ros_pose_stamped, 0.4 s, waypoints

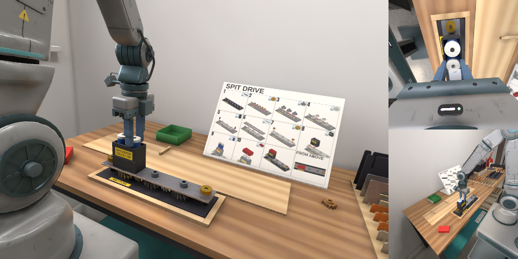R 392 65 982, 1 0 -100, 100 0 1, 32. Base. Camera -69 -311 1220, 87 38 -32, 43 -90 9
pose: {position: {x: 0.3921, y: 0.0652, z: 0.9818}, orientation: {x: 0.707, y: 0.707, z: 0.001, w: 0.003}}
gripper: {position: 0.0322}
base: {forward: 0.0000, left: 0.0000, turn_left: 0.000}

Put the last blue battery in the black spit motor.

pose: {position: {x: 0.3915, y: 0.0657, z: 0.9807}, orientation: {x: 0.707, y: 0.707, z: 0.002, w: 0.004}}
gripper: {position: 0.0472}
